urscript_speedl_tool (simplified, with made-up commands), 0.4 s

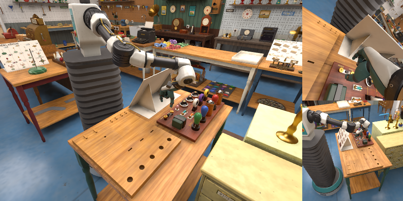R 96 472 765, 0 100 -1, -66 1 75, 39, tips 15 10 125, 15 84 126, 6 44 74, -10 40 66, -21 39 59. Base. Camera 597, 1 51 86, 100 -1 0

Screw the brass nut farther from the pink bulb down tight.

speedl(in_tool([-0.002, -0.001, -0.022, 0.00, 0.00, 0.00]), a=5)
rq_move(150)
set_thumb([0.000, 0.000, 0.000])
set_index([0.000, 0.000, 0.000])
set_middle([0.000, 0.000, 0.000])
set_ring([0.000, 0.000, 0.000])
set_little([0.000, 0.000, 0.000])
set_base([0.000, 0.000, 0.000])
